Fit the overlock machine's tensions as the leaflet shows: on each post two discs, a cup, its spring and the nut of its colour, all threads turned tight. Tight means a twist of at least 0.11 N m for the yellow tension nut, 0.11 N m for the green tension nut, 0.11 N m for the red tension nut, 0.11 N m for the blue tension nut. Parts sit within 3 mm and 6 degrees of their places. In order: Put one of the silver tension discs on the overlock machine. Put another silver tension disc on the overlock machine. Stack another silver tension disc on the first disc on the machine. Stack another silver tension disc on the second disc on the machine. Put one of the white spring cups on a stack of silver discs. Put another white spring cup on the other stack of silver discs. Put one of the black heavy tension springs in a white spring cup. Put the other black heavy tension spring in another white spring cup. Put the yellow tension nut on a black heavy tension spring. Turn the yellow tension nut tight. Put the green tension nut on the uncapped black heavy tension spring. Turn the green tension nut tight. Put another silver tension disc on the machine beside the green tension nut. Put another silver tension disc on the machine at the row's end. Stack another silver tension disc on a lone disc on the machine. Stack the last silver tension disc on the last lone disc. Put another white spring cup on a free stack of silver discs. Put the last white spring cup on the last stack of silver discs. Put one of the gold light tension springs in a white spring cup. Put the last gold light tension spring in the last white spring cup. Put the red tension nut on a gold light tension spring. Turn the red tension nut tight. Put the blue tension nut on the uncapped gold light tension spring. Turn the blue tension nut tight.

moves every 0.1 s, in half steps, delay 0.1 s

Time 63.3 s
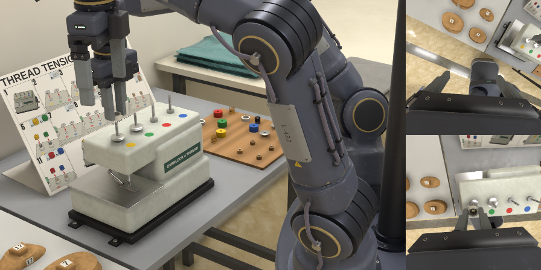C526 R450639568500600500559500580023e527574585 L458596496500600500528500596110e522563460

R502500501
R503502499
R504506500
R504508500
R502508501
R502510501
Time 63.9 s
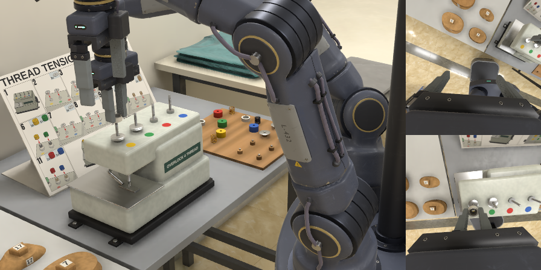C526 R450641568500600500559500580023e527574585 L458596496500600500528500596110e522563460

R502510501
R502510501
R502510501
R502510501
